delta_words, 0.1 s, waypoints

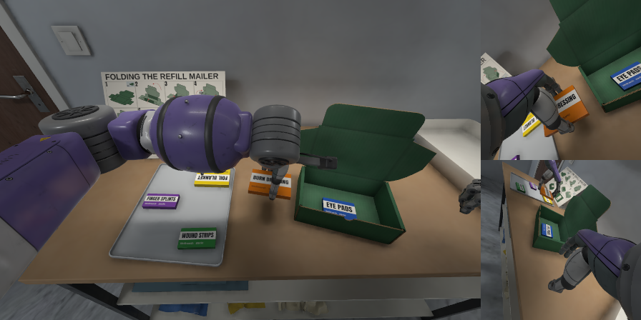R 502 339 200, -7 100 6, -74 -9 66, 64, tips 15 7 124, 21 86 126, 4 86 126, -13 88 121. L 82 350 312, -1 100 -2, -19 -2 -98, 70, tips 15 -3 125, 21 -88 125, 4 -88 125, -12 -88 121. Base. Head 14 42. Camera 473, 0 67 74, 100 0 0

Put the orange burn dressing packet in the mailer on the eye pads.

R up 1 tipaway 0t500500500i500500500m500500500r500500500 L right 101 near 2 tipaway 1 cw 1 close 15t500481500i500511500m500505500r500503500 B500500500 E495500
